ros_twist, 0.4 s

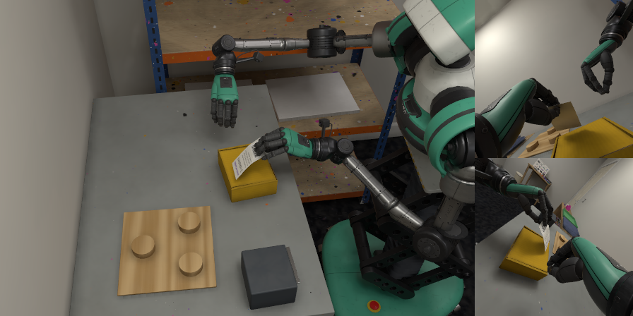R 588 -93 136, 3 27 -96, -8 96 27, 0, tips 15 41 124, 21 51 126, 4 50 125, -12 51 122, -27 53 109. L 506 23 146, 90 -3 -44, -44 -12 -89, 0, tips 15 -42 123, 22 -51 125, 4 -55 125, -12 -56 121, -27 -50 109. Base. Camera 583 973 1068, -1 -70 -71, -100 1 0

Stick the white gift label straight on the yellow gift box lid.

right_twist: {linear: {x: 0.000, y: 0.000, z: 0.000}, angular: {x: 0.00, y: 0.00, z: 0.00}}
right_gripper: {position: 0.000}
right_thumb: {thumb_x: 0.000, thumb_y: 0.000, thumb_z: 0.000}
right_index: {index_x: 0.000, index_y: 0.000, index_z: 0.000}
right_middle: {middle_x: 0.000, middle_y: 0.000, middle_z: 0.000}
right_ring: {ring_x: 0.000, ring_y: 0.000, ring_z: 0.000}
right_little: {little_x: 0.000, little_y: 0.000, little_z: 0.000}
left_twist: {linear: {x: 0.016, y: -0.054, z: -0.002}, angular: {x: 0.01, y: -0.01, z: 0.02}}
left_gripper: {position: 0.000}
left_thumb: {thumb_x: 0.000, thumb_y: 0.000, thumb_z: 0.000}
left_index: {index_x: 0.000, index_y: 0.000, index_z: 0.000}
left_middle: {middle_x: 0.000, middle_y: 0.000, middle_z: 0.000}
left_ring: {ring_x: 0.000, ring_y: 0.000, ring_z: 0.000}
left_little: {little_x: 0.000, little_y: 0.000, little_z: 0.000}
cmd_vel: {linear: {x: 0.000, y: 0.000}, angular: {z: 0.000}}
